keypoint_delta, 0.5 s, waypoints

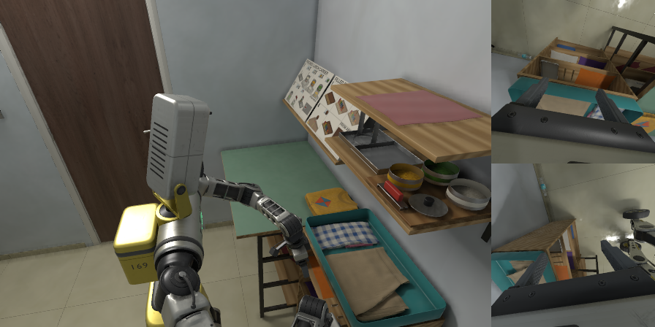R 175 883 404, 20 98 5, -95 21 -22, 101. L 166 883 696, 24 97 4, -16 0 99, 91. Base. Camera 1826, -3 53 85, 100 5 0

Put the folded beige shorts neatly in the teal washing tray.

done
